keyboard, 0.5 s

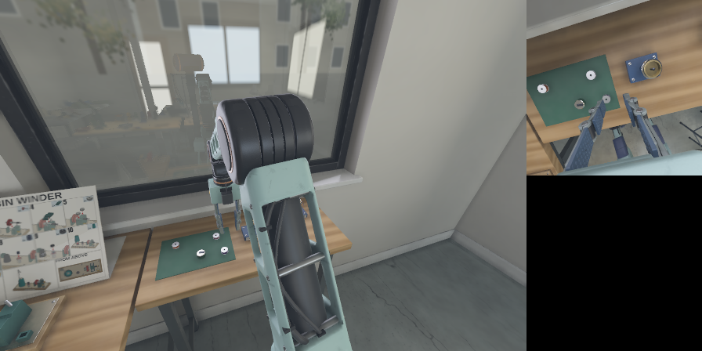R -119 483 521, 0 100 0, 95 -1 30, 41. Base. Camera 592, 0 48 88, 100 0 0

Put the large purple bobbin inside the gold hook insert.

> a20 f51 s19
